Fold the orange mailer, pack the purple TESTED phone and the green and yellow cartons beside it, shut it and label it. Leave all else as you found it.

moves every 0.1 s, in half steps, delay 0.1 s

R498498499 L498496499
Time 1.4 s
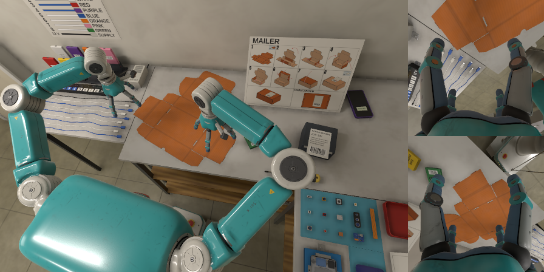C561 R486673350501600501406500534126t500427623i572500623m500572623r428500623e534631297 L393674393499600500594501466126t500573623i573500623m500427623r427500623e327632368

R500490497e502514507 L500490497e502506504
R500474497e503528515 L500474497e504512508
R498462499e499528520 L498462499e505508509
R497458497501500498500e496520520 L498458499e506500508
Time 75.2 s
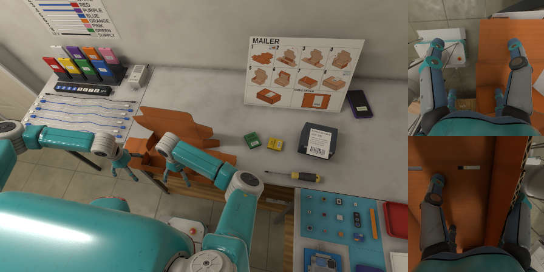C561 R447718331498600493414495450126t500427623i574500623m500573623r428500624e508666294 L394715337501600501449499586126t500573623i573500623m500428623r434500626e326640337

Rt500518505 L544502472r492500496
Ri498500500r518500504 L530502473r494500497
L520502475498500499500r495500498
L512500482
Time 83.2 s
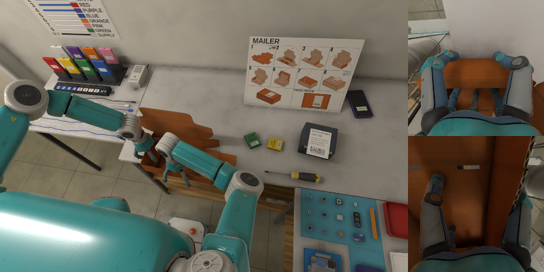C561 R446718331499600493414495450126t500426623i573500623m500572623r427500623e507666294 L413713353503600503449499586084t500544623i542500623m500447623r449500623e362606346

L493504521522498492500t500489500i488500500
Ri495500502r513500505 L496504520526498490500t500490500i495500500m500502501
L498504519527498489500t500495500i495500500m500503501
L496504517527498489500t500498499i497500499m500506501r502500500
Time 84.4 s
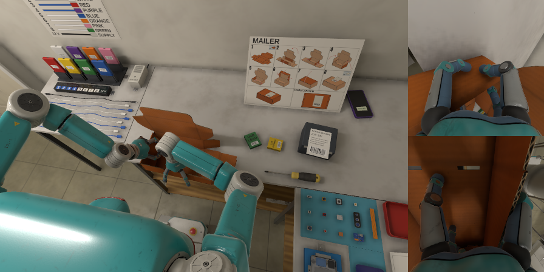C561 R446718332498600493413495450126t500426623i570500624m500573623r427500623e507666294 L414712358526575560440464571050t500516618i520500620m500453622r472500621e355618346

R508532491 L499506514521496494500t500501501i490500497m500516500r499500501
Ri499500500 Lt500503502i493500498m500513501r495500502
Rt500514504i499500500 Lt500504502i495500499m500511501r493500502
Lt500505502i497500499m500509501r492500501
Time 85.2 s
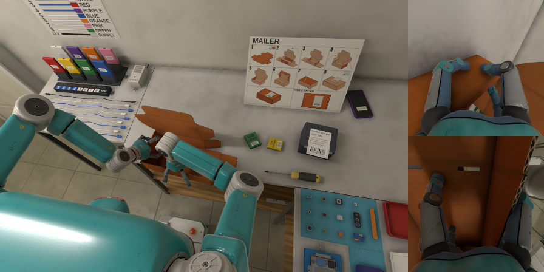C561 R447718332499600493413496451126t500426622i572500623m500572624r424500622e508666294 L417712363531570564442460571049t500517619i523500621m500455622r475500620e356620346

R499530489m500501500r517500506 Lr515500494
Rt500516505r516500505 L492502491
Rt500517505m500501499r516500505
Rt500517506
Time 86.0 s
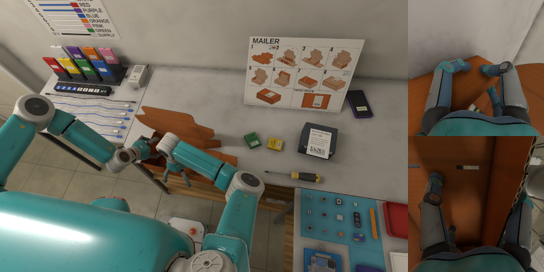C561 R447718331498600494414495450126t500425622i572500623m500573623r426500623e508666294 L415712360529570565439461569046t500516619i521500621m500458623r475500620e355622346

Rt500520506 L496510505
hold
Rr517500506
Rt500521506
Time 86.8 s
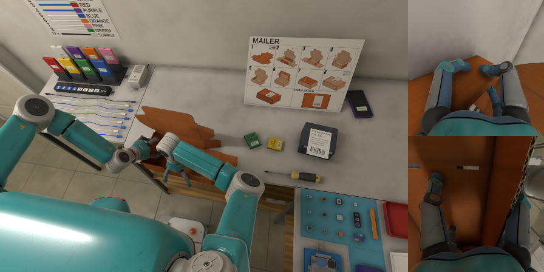C561 R447718331498600494414495450126t500425622i572500623m500573623r426500623e508666294 L415712361529569566439460569045t500516619i521500621m500458623r475500620e355622346

hold
hold
Rt500523506r519500505 L495504503503502505500
L495500503505502509500
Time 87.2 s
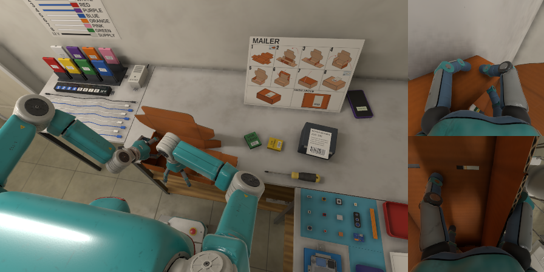C561 R447718331498600494414495450126t500425622i572500623m500573623r427500623e508666294 L415712361529570566440460569045t500516619i521500621m500458623r475500620e355621346

L492500504507500516500
Rt500524506i501500500 L489500504509500523500
L487502503510500526500i476500485
Rr519500505 L486502504511500527500i477500486r512500495
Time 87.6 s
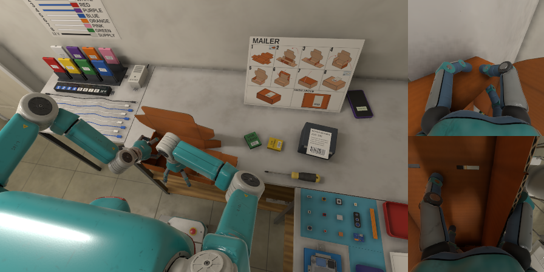C561 R447718331498600494414495450126t500425622i573500623m500573623r427500623e508666294 L415712361522570568445451568047t500517619i518500620m500457622r477500619e360620346

Rt500524506 L483502504511500530500r511500495e544492494
Rt500525506i499500501 L481504505512502533500t500488493i479500487r509500496e545494493
L479506506512502533500e540498492
Rt500525506i498500501r519500505 L479506506511504530500t500487492r506500498
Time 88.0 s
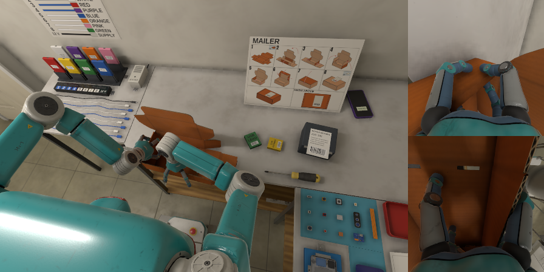C561 R447718332498600494414495449126t500426623i574500623m500573623r427500623e507666294 L415711361512570570449443565049t500518620i518500620m500456622r480500619e366619345

L479506506510506526500
Ri498500501
hold
hold
Lt500485490m500533493r505500498
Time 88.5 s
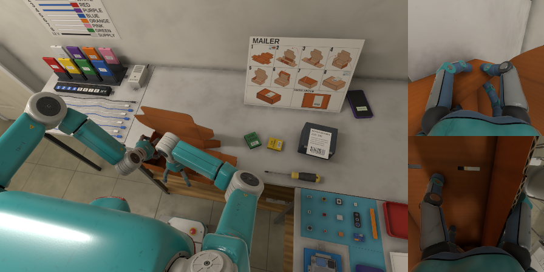C561 R447718332499600494414496449126t500426623i573500623m500573623r427500623e507666294 L415711361510570571450442564050t500519620i518500620m500456621r480500619e367619345

Rt500525506
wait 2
L481508505505508509500t500490493i485500492m501525497r497500501
Ri499500500r520500506 L482508506501510496500t500493495i490500495m501519499r491500503
Rt500524506 L486508504499510489500t500496497i494500497m501514500r488500504
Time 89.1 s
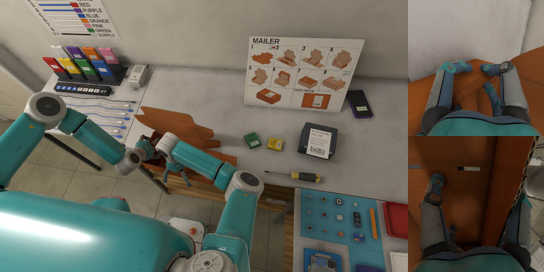C561 R447718332499600494414496449126t500426623i573500623m500573623r427500623e507666294 L415711361514570570447445565049t500518620i518500620m500456622r479500619e363619345

L490510502497506485500t500499499i498500499m501512500r491500502
L493512502497504482500t500493499i493500499m501516499r500500499
L497514500497504482500t500494499i495500500m500514499r502500499
L499518502499504489500t500496500i496500500m500513499r501500500
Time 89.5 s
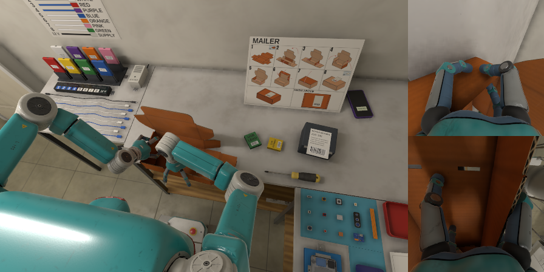C561 R447718332498600494414496449126t500426623i572500623m500573623r427500623e507666294 L414712361526569567440457568046t500515619i517500620m500456623r471500621e355622346

L502520501500504497500t500499500m500511499r499500501
L503524500t500502501i494500498r498500500
L501528498m500510499r498500500
L501530498t500502501i495500499m500509500
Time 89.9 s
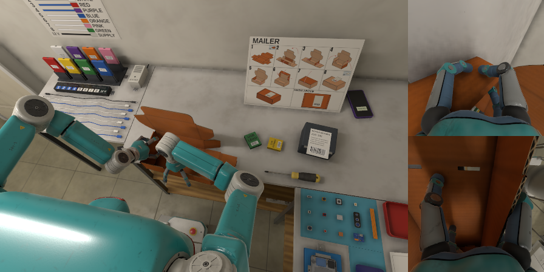C561 R447718332498600494414496449126t500426623i572500623m500573623r427500623e507666294 L414713361530568567440460569045t500515620i517500621m500457622r470500621e354623346

Ri501500500 L501534496t500501501e514524496
L501536496i496500499m500508500
L501536496r499500500
Rr519500505 L499536494
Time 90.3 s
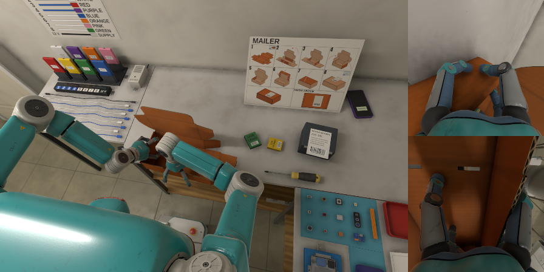C561 R447718332498600494414496449126t500426623i574500623m500573623r427500623e507666294 L414714361531569565440461570045t500517621i517500621m500459622r469500621e354623346

Ri499500500
Lm500506501
Ri498500500
Li495500499
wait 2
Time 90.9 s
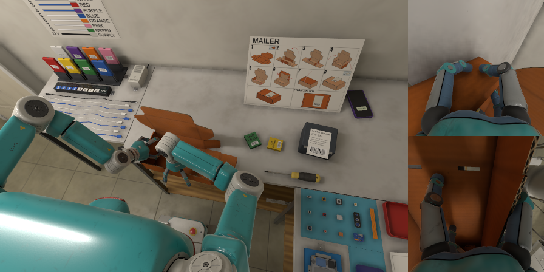C561 R447718332498600494414496449126t500426623i572500623m500573623r427500623e507666294 L414714361532569565440461570044t500517621i518500621m500459621r469500621e354623346

R505528488
R504522485t500523506i501500501
R503522484
R501522480t500522505r518500504
R499522479t500521505
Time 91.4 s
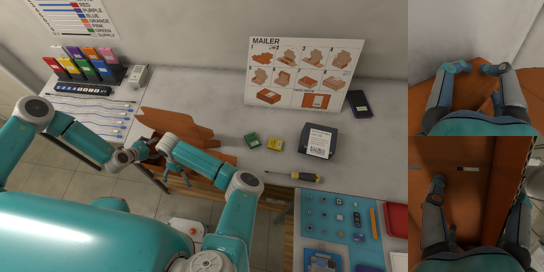C561 R447717331499600493414495449126t500429624i574500623m500573623r430500624e508666294 L414714361532569565440461570044t500517621i518500621m500459621r469500621e353623346

R499524479
R503526484t500519504i498500500r515500503
R503528490t500518504r513500503 L499530494
R503530490t500517504 L501522496
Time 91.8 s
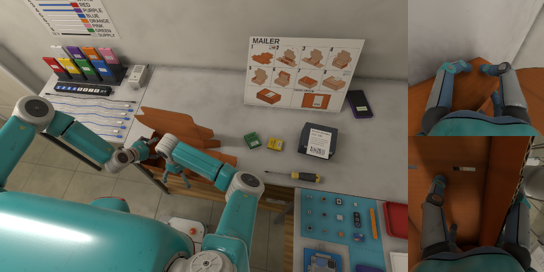C561 R446717330498600493414495449126t500429624i572500624m500573623r431500624e508666294 L414714361532569565440461570044t500517621i518500621m500459621r469500621e353623346

R503534490r511500504 L500512497
R505534491t500516504 L500504497
Rr510500504 L498496499
Rt500515504r509500503 L497492500
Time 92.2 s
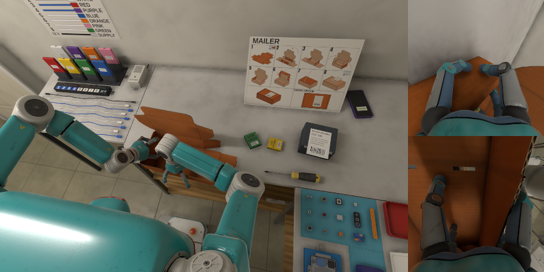C561 R446717330498600494414495449126t500429624i572500623m500573623r432500625e508667293 L414713361532569565441461570045t500517621i519500622m500459622r469500621e353622346

R505536491t500514503r508500502 L499492502
Ri501500499r507500502 L499494502
Rt500513503r506500502
Ri501500500r505500502
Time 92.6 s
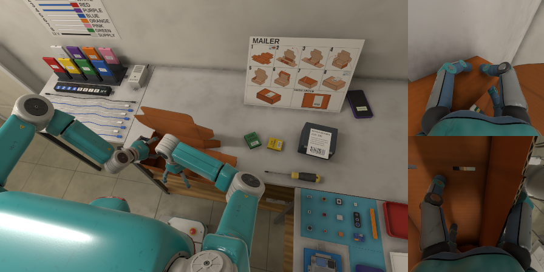C561 R446717330498600494414495450126t500429624i573500623m500573623r432500625e508667293 L414712361530569566440459569046t500517621i518500622m500457623r469500621e354622346

R505534491t500512503r504500501
Rr503500501
Rt500511503r502500501
Rr501500501 Lt500498499i491500496m500511498r503500499
Ri498500501 Lt500491495i481500490m500523494r514500496
Rt500510504r500500501 Lt500483490i472500481m500536488r526500489
Rr499500500 L500500503i471500480m500535488
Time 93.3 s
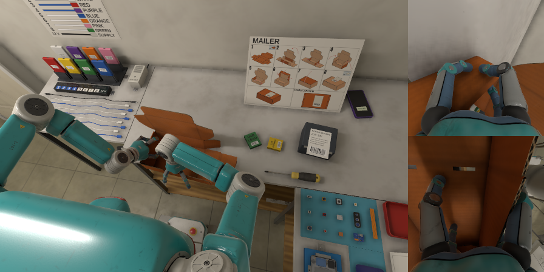C561 R446717330498600494414495449126t500429623i574500623m500573623r432500625e508667293 L414712361530569567440459569040t500514619i516500621m500461622r474500620e354622346

Rt500509503i498500500r498500499 L502502501i472500479m500530488r519500491
Rr498500499 Li473500480m500529488r519500491
Ri498500500r497500499 Li473500481
Rt500508502r496500499
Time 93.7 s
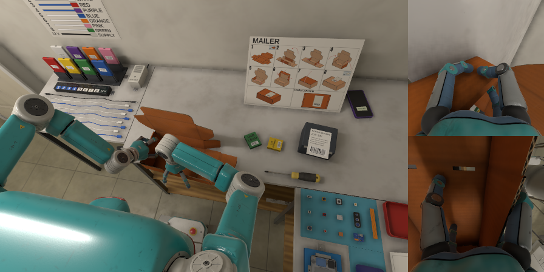C561 R446717330498600494414495449126t500429624i572500623m500573623r431500624e508667293 L414712361530568567440459569034t500512619i516500621m500465622r476500620e354622346

Rt500508503i500500501
Rt500507503r495500499
Rr495500499
Rt500508503r497500499
